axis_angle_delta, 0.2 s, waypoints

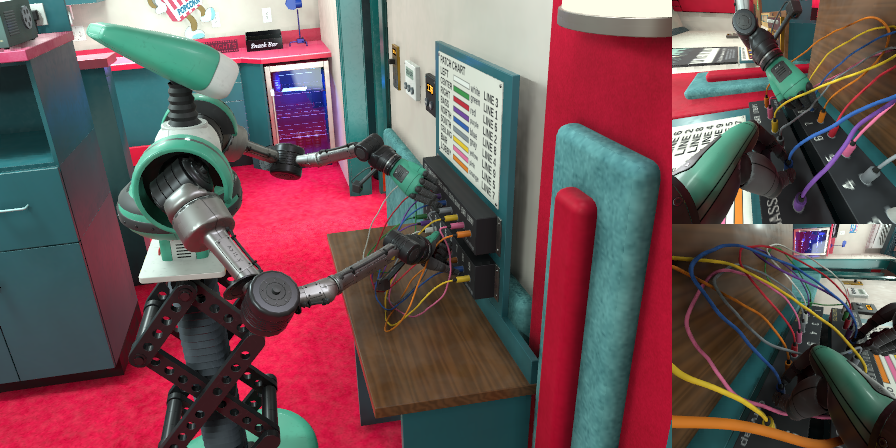R 597 -137 931, 79 0 -61, -1 100 -1, 1, tips 15 36 124, 16 58 126, 7 45 63, -10 43 56, -22 41 51. L 597 0 1047, 80 0 -60, -1 100 -1, 1, tips 16 -35 124, 16 -57 125, 6 -45 63, -10 -43 56, -22 -42 51. Base. Camera 217 -1347 1638, 8 91 -41, 99 -13 -8

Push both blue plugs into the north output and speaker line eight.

right position: 0.3 0.0 0.0; rotation: 0.49 -0.47 -0.74 0.1; gripper: 0.0; thumb: 0.0 0.5 -0.3; index: 0.1 -0.5 -0.3; middle: 0.0 -0.1 0.7; ring: 0.0 -0.3 0.6; little: 0.1 -0.1 0.4
left position: 0.3 0.0 0.0; rotation: 0.14 -0.65 0.75 0.1; gripper: 0.0; thumb: 0.0 0.1 0.0; index: 0.0 0.0 0.0; middle: 0.0 0.0 0.0; ring: 0.0 0.0 0.0; little: 0.1 0.1 0.1
